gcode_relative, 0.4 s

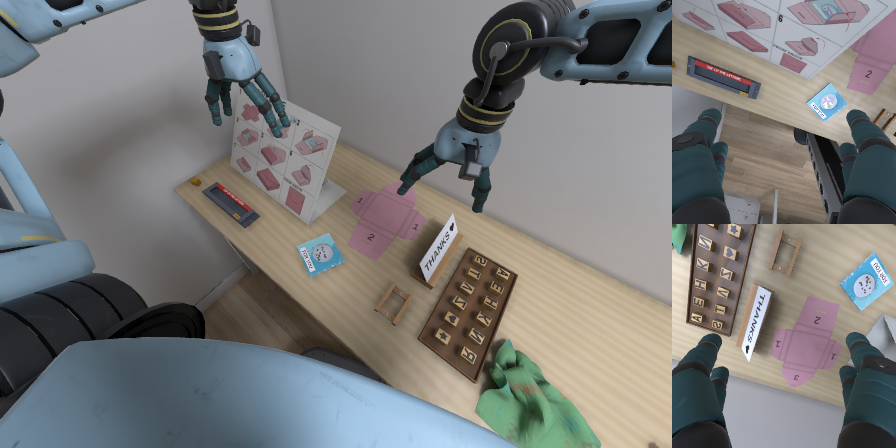R 454 -70 281, 0 0 -100, 0 100 0, 112, tips 19 -66 131, 19 66 131, -19 66 131, -19 -66 131. L 472 315 337, 0 0 -100, 0 -100 0, 112, tips 19 66 131, 19 -66 131, -19 -66 131, -19 66 131. Base. Camera 123 22 586, 54 18 -82, 31 -95 0

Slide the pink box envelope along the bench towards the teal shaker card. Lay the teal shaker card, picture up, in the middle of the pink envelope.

T1 G91 G1 X0.5 Y-0.5 Z-0.2
T2 G91 G1 X0.6 Y-0.6 Z0.0
M100 (base) 22.1 -26.5 6.3
